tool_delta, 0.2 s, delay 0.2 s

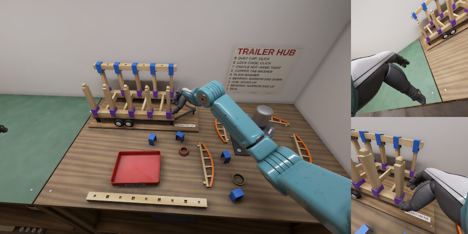R -4 437 524, -57 82 6, 8 -2 100, 50, tips 15 14 124, 21 79 126, 4 79 125. L -470 322 233, 0 100 0, 25 0 -97, 96, tips 15 12 123, 21 -106 124, 4 -106 125. Base. Head -14 44. Camera 563, 0 69 72, 100 0 0

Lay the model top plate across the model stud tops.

R475473436505478488500t500499500i500500500m500500500 L500500500 B500500500
